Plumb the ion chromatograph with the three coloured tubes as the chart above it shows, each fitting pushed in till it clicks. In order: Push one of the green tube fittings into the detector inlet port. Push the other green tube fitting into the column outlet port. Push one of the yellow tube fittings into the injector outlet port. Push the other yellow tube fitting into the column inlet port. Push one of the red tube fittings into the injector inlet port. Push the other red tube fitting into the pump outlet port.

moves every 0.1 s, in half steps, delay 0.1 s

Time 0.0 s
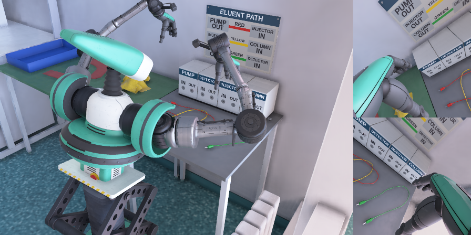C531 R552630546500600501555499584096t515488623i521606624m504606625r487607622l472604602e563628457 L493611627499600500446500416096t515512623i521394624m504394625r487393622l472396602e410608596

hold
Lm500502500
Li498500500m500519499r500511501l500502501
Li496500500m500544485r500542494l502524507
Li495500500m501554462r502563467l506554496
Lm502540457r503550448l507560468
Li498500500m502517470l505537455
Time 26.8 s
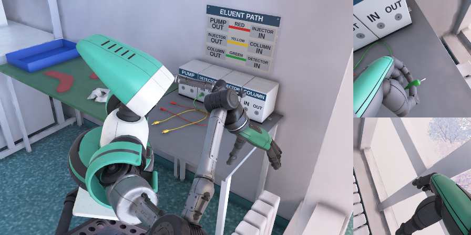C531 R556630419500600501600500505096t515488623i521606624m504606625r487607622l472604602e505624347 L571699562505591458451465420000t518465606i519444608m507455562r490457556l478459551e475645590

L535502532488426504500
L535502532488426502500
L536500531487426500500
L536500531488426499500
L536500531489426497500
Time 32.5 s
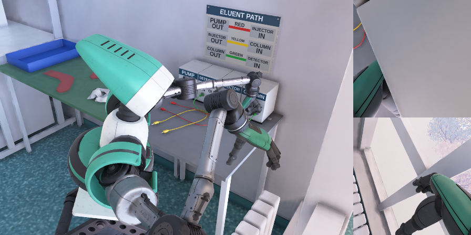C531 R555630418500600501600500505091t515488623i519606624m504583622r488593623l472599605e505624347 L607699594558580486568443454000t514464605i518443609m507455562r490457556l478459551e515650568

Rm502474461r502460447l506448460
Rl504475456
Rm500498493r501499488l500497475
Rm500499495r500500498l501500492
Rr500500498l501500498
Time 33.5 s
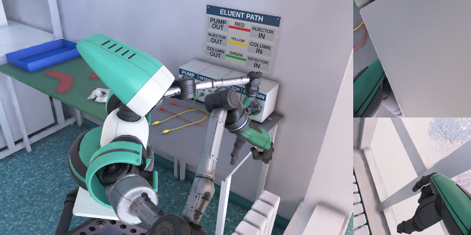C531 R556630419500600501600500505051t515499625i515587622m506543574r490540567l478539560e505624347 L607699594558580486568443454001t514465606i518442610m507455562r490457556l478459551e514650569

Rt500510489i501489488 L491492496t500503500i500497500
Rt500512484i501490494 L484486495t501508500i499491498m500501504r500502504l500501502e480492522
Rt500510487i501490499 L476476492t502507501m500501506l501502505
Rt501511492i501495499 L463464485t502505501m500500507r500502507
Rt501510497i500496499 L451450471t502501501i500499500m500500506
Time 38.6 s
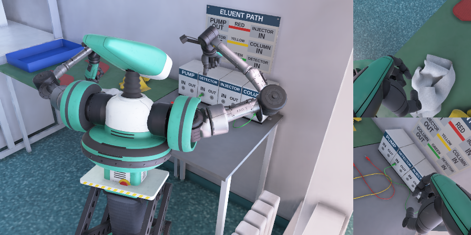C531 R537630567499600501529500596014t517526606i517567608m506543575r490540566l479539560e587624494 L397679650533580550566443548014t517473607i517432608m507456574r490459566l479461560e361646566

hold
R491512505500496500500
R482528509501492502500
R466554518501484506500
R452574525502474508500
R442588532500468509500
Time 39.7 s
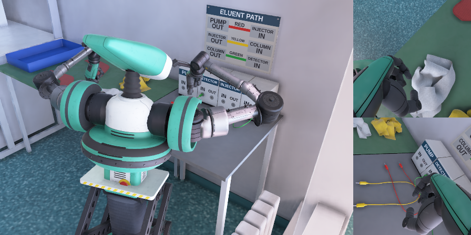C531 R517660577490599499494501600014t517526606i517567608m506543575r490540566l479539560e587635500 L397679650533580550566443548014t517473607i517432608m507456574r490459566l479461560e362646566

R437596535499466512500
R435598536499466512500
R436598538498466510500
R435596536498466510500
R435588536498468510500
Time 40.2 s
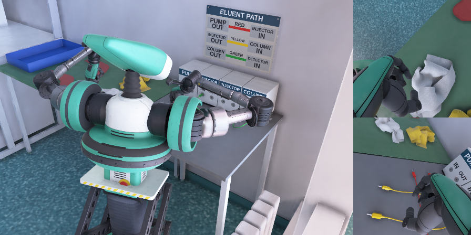C531 R500686587482598492463501593014t517526606i517567608m506543575r490540566l479539560e583646512 L397679650533580550566443548014t517473607i517432608m507456574r490459566l479461560e362646566

R437578535497472508500
R449556529498480505500
R465532520500488504500
R483514511501494502500
Re497496506
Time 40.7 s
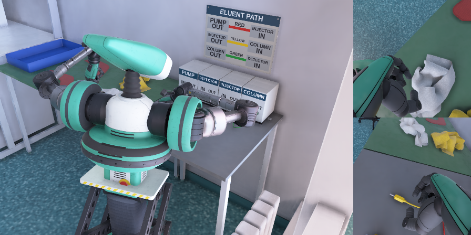C531 R486703594479597485444501583014t517526606i517567608m506543575r490540566l479539560e574655525 L397679650533580550566443548014t517473607i517432608m507456574r490459566l479461560e362646566

hold
hold
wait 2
R500498500
R498498501
hold
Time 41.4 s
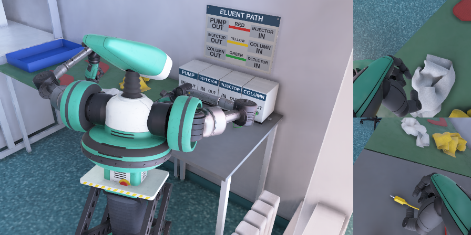C531 R485704595479597485443500582014t517526606i517567608m506543575r490540566l479539560e573655525 L397679650533580550566443548014t517473607i517432608m507456574r490459566l479461560e362646566

hold
hold
R492510497
R482524496500502500500
R477538494
R476542492500502500500
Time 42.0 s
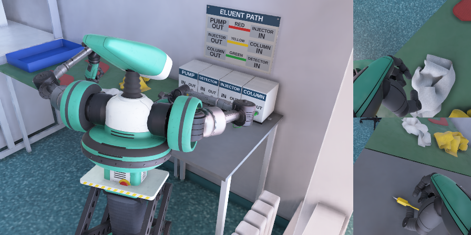C531 R483707594479597485444500583014t517526606i517567608m506543575r490540566l479539560e572656526 L397679650533580550566443548014t517473607i517432608m507456574r490459566l479461560e362646566

R484536495
R493526499
R499514498
R499504498
Ri500501500
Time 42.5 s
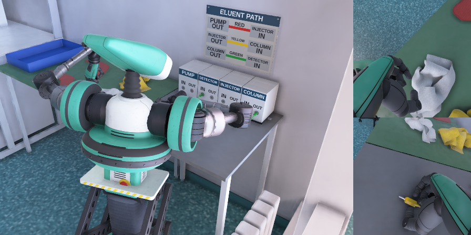C531 R480714594478597486444500583014t517526606i517567608m506543575r490540566l479539560e570660527 L397679650533580550566443548014t517473607i517432608m507456574r490459566l479461560e362646566

R500504500500500500500
hold
R502502499t500502501i500498501
R501500497t500504501i500496501
R503496496
R502498499t500504500i500495500
R502500499i501495500
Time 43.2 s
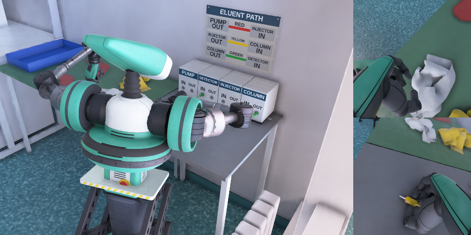C531 R480714593478597486444500583009t517530607i518564608m506543575r490540566l479539560e570660527 L397679650533580550566443548014t517473607i517432608m507456574r490459566l479461560e362646566

Rt500502500i501494500
Rt500502500i501495500
R500500500t500503500i500495500
Rt501503498i501496497m500500499r500500499
Rt502512493i503488492m500500497r500500497l500500498
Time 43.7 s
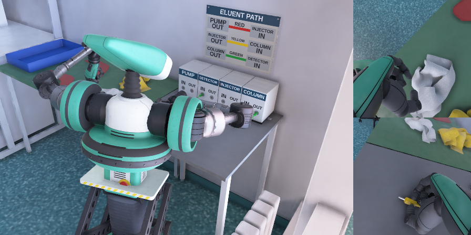C531 R480714593478597486444500583003t517533607i518557609m506543574r490540566l479539560e570660527 L397679650533580550566443548014t517473607i517432608m507456574r490459566l479461560e362646566

Rt503520487i505481485l500500497
Rt503522486i501480485m500500497r500500497
R500498500t504523486i499480487m500500497r500500497l501500497
R500492500t504521488i503480488m500500497r500500497
R500482500500504500500t503517490i503484490m500500497r500500497l501501498
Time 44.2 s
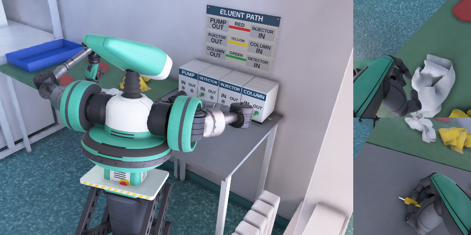C531 R480714593478597486444500583000t517535606i519556607m506543570r490540562l479539556e570660527 L397679650533580550566443548014t517473607i517432608m507456574r490459566l479461560e362646566

R502466499497514499500t502516490m500500497r500500497l500500498
R507450501495528496500m500500497l500500498
R523442501491548496500t502516490m500500497r500501497l500500498
R543440505487564496500t502518488i504482487m500500497l500501498
R562458506485570497500t503521486i505481485m500501498
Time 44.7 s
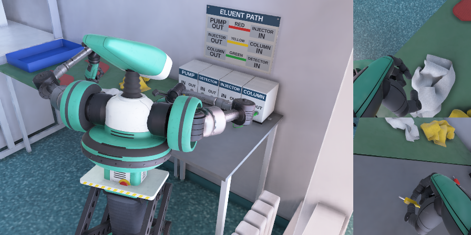C531 R484703594477596487468505595000t518535606i519556608m506543565r491540558l479540553e572655527 L397679650533580550566443548014t517473607i517432608m507456574r490459566l479461560e362646566

R577478509485572497500t503523484i505479483r499501499l500501499
R583494508484572499500m500501499l500501499
R588500508483572502500t503522485m500501499r500502499
R588502508484572504500l500501500
R587502507484572504500e512488485
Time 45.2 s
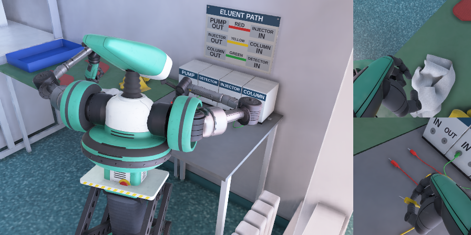C531 R504698596468594491532520593000t518535606i519556608m506545563r490542556l478541551e576651522 L397679650533580550566443548014t517473607i517432608m507456574r490459566l479461560e362646566

R587502507485572506500
R585500508487572509500
R587500507489572510500
R586502505490570512500
R586502505493572513500
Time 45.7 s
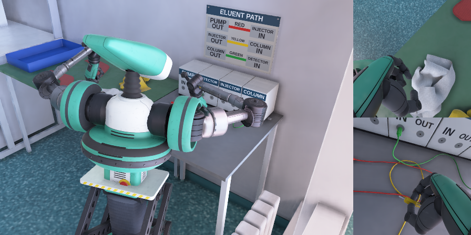C531 R526698599458591504579534552000t518535606i519556608m506545563r490543556l478542551e580650517 L397679650533580550566443548014t517473607i517432608m507456574r490459566l479461560e362646566

R584502506493572513500
R583502504496572513500
R583500504498570514500
R583500504501570515500
R581500505503572514500
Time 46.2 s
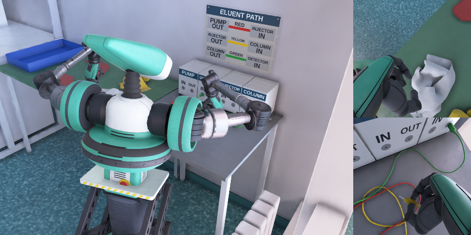C531 R548699601457585530588547494000t518535606i519556608m506545563r490543556l478542551e583650512 L397679650533580550566443548014t517473607i517432608m507456574r490459566l479461560e362646566

R577502505505570513500
R570500504506562511500
R556500503505546509500
R537500501503530505500
R519500501
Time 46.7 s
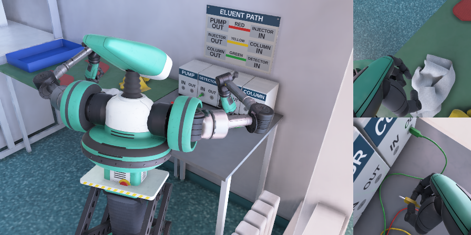C531 R567699603470580553567557453000t518535606i519556608m506545563r490543556l478542551e584651508 L397679650533580550566443548014t517473607i517432608m507456574r490459566l479461560e362646566

R505500502500504500500
hold
hold
R510500511500498500500
R521500523500496500500
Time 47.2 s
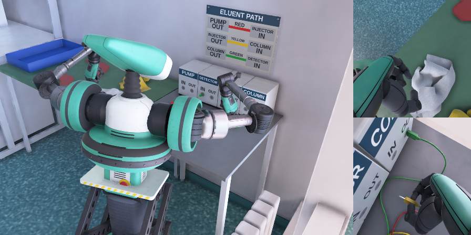C531 R569699604472579554565557450000t518535606i519556608m506545563r490543556l478542551e584651508 L397679650533580550566443548014t517473607i517432608m507456574r490459566l479461560e362646566

R529502534500496500500
R531502538500496500500
R526502532
R518500522
R513498516
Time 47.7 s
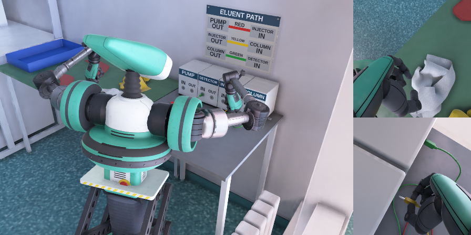C531 R575700612470579553567557452000t518535606i519556608m506545563r490543556l478542551e581652514 L397679650533580550566443548014t517473607i517432608m507456574r490459566l479461560e362646566

R510498511
R505498506
hold
hold
R505498509500502500500
R509498513498504501500
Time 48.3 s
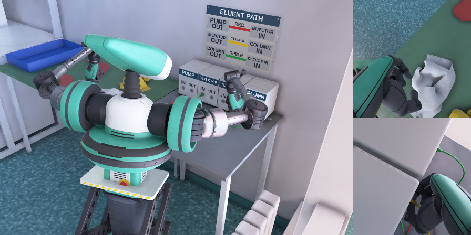C531 R577700614470579553567557452000t518535606i519556608m506545563r490543556l478542551e580651516 L397679650533580550566443548014t517473607i517432608m507456574r490459566l479461560e362646566

R511498517498504501500
R511498517498504501500
R512498519499504503500
R512498519499504503500
R509498513
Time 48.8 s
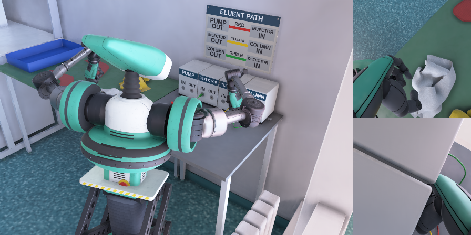C531 R579700616471580552564557449000t517535606i519556608m506545563r490543556l478542551e578651520 L397679649533580550566443548014t517473607i517432608m507456574r490459566l479461560e362646566

hold
hold
hold
R502498504t503512493i503487492
R495498496t501500500i500499500
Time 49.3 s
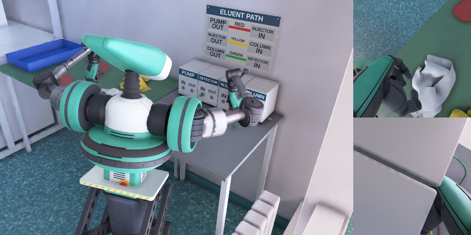C531 R579699616471580552563557448000t516536606i518557608m506545563r490543556l478542551e578651520 L397679649533580550566443548014t517473607i517432608m507456574r490459566l479461560e362646566

R493498495t500499500i500501500
R495498496t499498500i500501500
R496494493t499497500i500502500e503490496
R498488488t500497500i500502499
R501478479499498498500t500492501i499510499m500499504r500500503l501498502
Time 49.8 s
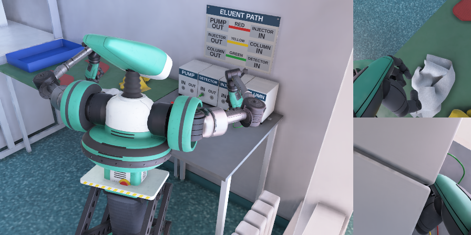C531 R578699615471580552563557448005t516533606i518559609m506545563r490543556l478542551e579650519 L397679650533580550566443548014t517473607i517432608m507456574r490459566l479461560e362646566

R496472471499492498500t501494501i499510498m500498507r500499504l501498503
R480462465497472495500i499506499m500499508r500498507l500498505
R459458465495450491500i500501500m500500506l500499504
R439468466494434488500m500500504r499500503
R425484469494426485500m500500503r500500502l500500502
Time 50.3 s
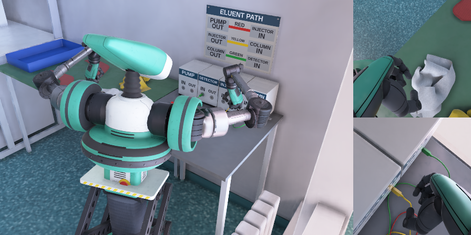C531 R572690607463583542577553465015t517526607i517568607m506544572r490541563l478539557e582647512 L397679650533580550566443548014t517473607i517432608m507456574r490459566l479461560e362645566

R419496470496424484500r500500502
R419498470499424485500l500500502
R420498467502424486500r500500502
R418498468504424487500l501500501
R416498469506422486500
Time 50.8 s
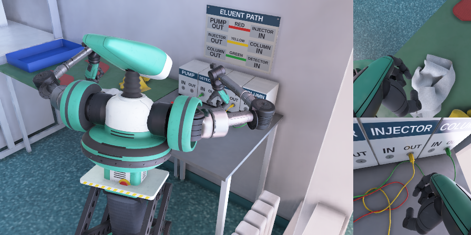C531 R551689597457589513589539525015t517526607i517568608m506543574r490541566l478539559e585646508 L397679650533580550566443548014t517473607i517432608m507456574r490459566l479461560e362645566

R416498469509422486500
R417498467511424490500
R417500467511424492500
R417498467514424493500
R417498467515424494500e504498491
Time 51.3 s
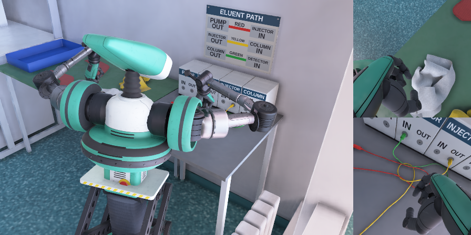C531 R529689588466594494554525580015t517526607i517568608m506543574r490541566l479539559e586647505 L397679650533580550566443548014t517473607i517432608m507456574r490459566l479461560e362645566

R416500465516424496500e504498491
R416506465515424499500
R420518467514424502500
R428534470515424503500
R440550475515426508500
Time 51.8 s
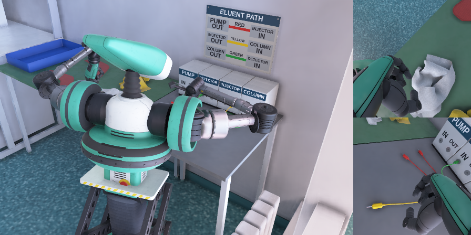C531 R508692579477596487490510599015t517526607i517568608m506543574r490541566l479539559e586648504 L397679650533580550566443548014t517473607i517432608m507456574r490459566l479461560e362646566

R454560481514432509500
R471554488508450507500
R483538493505468506500
R491520496
R497506499501496502500
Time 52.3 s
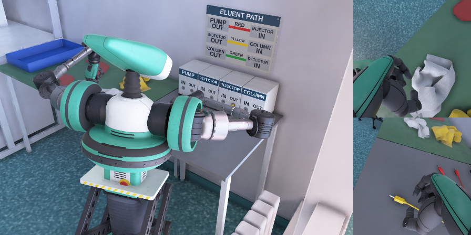C531 R499704575478597486446500584015t517526607i517568608m506543574r490541566l479539559e585655504 L397679650533580550566443548014t517473607i517432608m507456574r490459566l479461560e362646566

hold
hold
R490510498
R482522496
R475534495
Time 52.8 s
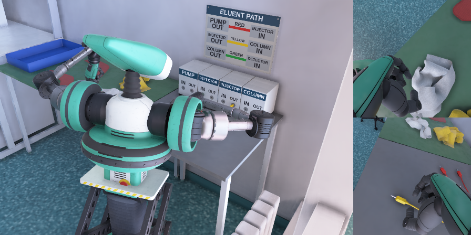C531 R497706575478597486445500584015t517526607i517568608m506543574r490541566l479539559e585656504 L397679650533580550566443548014t517473607i517432608m507456574r490459566l479461560e362646566

R474538498
R483534498
R493524499
R500514500
hold
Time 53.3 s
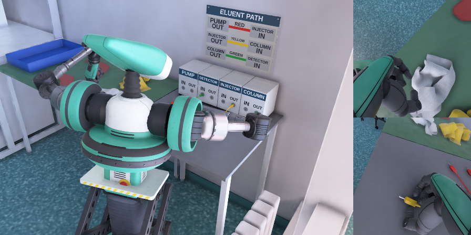C531 R493714574478597486445500584015t517526606i517568608m506543574r490541566l479539559e583660507 L397679650533580550566443548014t517473607i517432608m507456574r490459566l479461560e362646566

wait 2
R502500499t500505500i500495500
R502496499
R502498499i500495500
Ri500495500
Ri500495500
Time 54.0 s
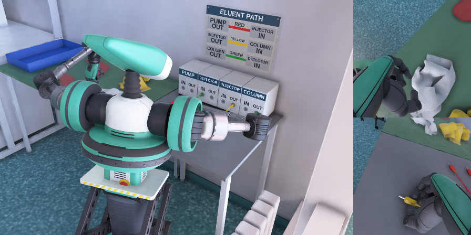C531 R493714574478597486445500584008t517531606i518563608m506543574r490541566l479539559e583660507 L397679650533580550566443548014t517473607i517432608m507456574r490459566l479461560e362646566

R499500498t500501500i500495500
Rt500503500i500495500e501492502
Rt501504500i501495500
Rt501504498i501496497r500500499
Rt502513493i503488492m500500498r500500497l500500498
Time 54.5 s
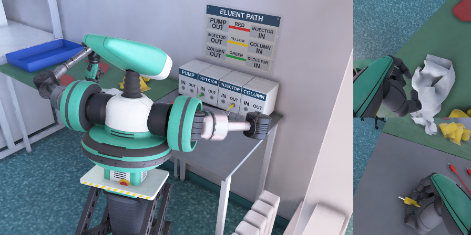C531 R493714574478597486445500584003t517533607i518558609m506543574r490541566l479539559e583659507 L397679650533580550566443548014t517473607i517432608m507456574r490459566l479461560e362646566

Rt503521487i505481485m500500497
R500498500t503522486i503480485m500500497r500500497l501500497
R500492500500502500500t503523485i502479485m500500497r500500497
R500482500500504500500m500500497l501501498
R502466499500512500500i505478484m500500497r500500497l500500498
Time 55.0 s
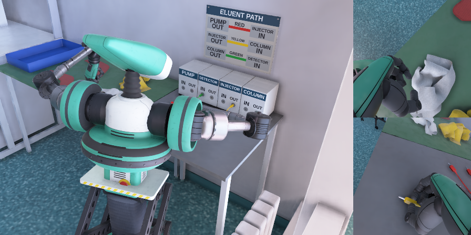C531 R493713574478597486446500584000t517535605i519557607m506544570r490541562l479539556e583659507 L397679650533580550566443548014t517473607i517432608m507456574r490459566l479461560e362646566

R503448501499524498500m500500497l500500498
R507428501496544497500m500500497r500500497l500500498
R514414502496560497500
R536418504496570497500m500500497r499501497l500501498
R560434507495572498500
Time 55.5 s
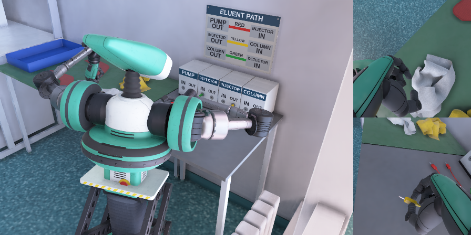C531 R495698575475597491473502596000t517536605i518557608m506544566r491541559l479540553e584654507 L397679650533580550566443548014t517473607i517432608m507456574r490459566l479461560e362646566

R582460511493574499500
R593482515494574501500i505478483m500501499r500501499l500501499
R599494516496574500500
R600498515494574501500
R600500515494574501500
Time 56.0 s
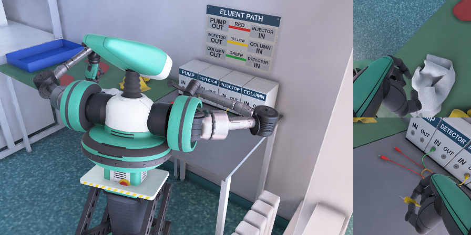C531 R515689578473596504538507592000t517536606i519557608m506544563r490542556l478541551e587650501 L397679650533580550566443548014t517473607i517432608m507456574r490459566l479461560e362646566

R600500515495574503500e503490492
R600502515496574502500
R600500515496574502500
R599500516496574502500
R599500516497574504500
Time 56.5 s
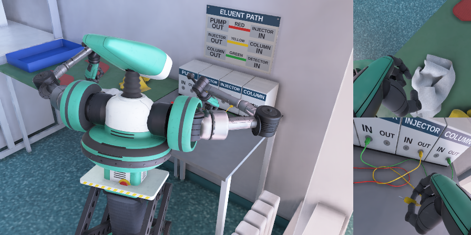C531 R542688583477596517587512548000t517536606i519557608m506545563r490542556l478541551e588648498 L397679650533580550566443548014t517473607i517432608m507456574r490459566l479461560e362646566

R598502514497574504500
R598504514498572505500
R596508515500572504500
R592516517500574504500
R582532514502570504500t503521486i505477482r500501499
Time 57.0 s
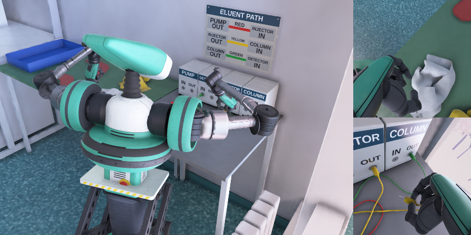C531 R568689587487595529597518485000t517536605i519557608m506545563r490542556l478541551e587649502 L397679650533580550566443548014t517473607i517432608m507456574r490459566l479461560e362646566

R569546511501564502500
R547544507501546502500
R525532505501528502500
R512516501502512499500
hold
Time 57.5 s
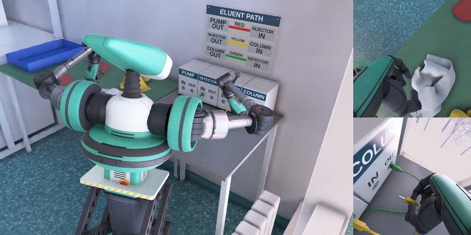C531 R584699590499595532578521441000t517536606i519557608m506545563r490543556l478541551e584653508 L397679650533580550566443548014t517473607i517432608m507456574r490459566l479461560e362646566

hold
hold
R507500514498500501500
R517502529
R523502540496502502500
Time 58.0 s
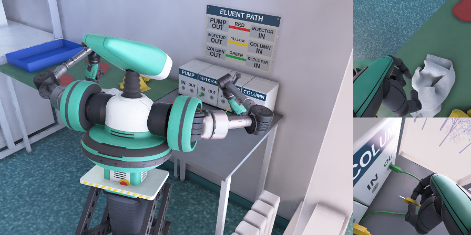C531 R585699591500595532577521440000t517536606i519557608m506545563r490543556l478541551e583653509 L397679650533580550566443548014t517473607i517432608m507456574r490459566l479461560e362646566

R527502542496502502500
R524500537
R520498526
R514498518
R508500511
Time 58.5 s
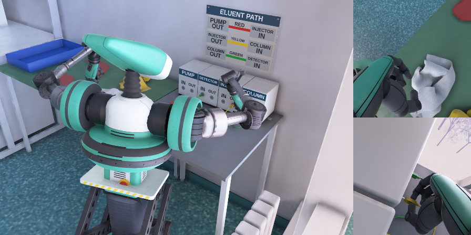C531 R591700601499595530576520439000t517536606i519557608m506545563r490543556l478541551e579653517 L397679650533580550566443548014t517473607i517432608m507456574r490459566l479461560e362646566

hold
R504498503
hold
hold
R505500506500502500500
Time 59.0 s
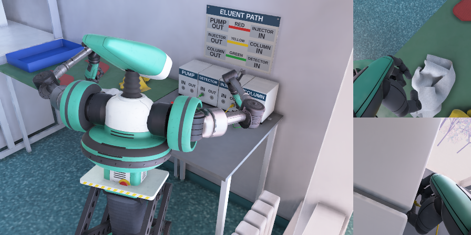C531 R592700602499595530576520439000t517536606i519557608m506545563r490543556l478541551e578652519 L397679650533580550566443548014t517473607i517432608m507456574r490459566l479461560e362646566

R509500513500504500500
R511500517500506500500
R511498517500506500500
R512498519
R512500519500504500500t506521487i506477480
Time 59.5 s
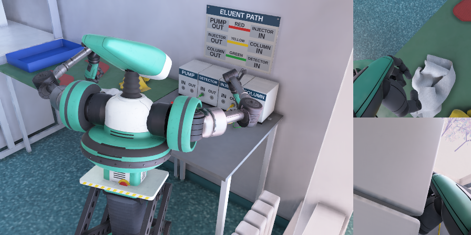C531 R593700604500595530574520436000t515536605i518557609m506545563r490543556l478541551e576652521 L397679649533580550566443548014t517473607i517432608m507456574r490459566l479461560e362646566

R510500515t506521486i506477482
hold
hold
R502498504t503512494i503487492
R495498496t500499500i500499500
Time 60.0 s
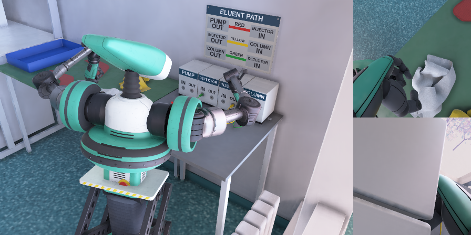C531 R594700605500596529573520434000t515536605i518557609m506545563r490543556l478541551e575652523 L397679649533580550566443548014t517473607i517432608m507456574r490459566l479461560e362646566

Ri500501500
R495498496t500498500i500502500
R495494496t500498500i500502499
R495486491t500497500i500502499
R493474486500498500500t500492501i499509499m500499504r500499504l500500502
